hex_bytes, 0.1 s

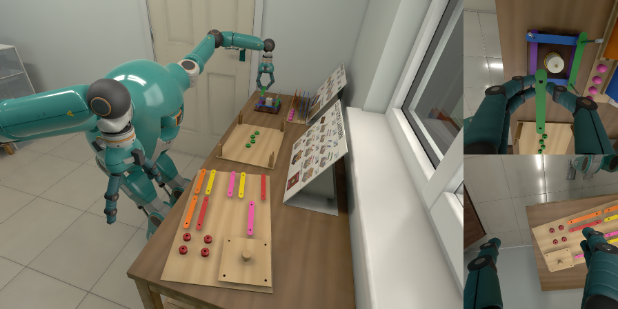R -215 415 426, 0 100 0, 38 0 93, 126, tips 0 -75 146, 12 74 147, -12 74 147. L 212 524 1478, 0 100 -1, 96 -1 -29, 13, tips 0 16 145, 12 -15 146, -12 -14 146. Base. Camera 666, 2 57 82, 100 -3 0

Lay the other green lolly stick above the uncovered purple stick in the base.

8008008008008008000008008008008008008008008008008A27F9804800800800FF4800800800800800800800800800800800800
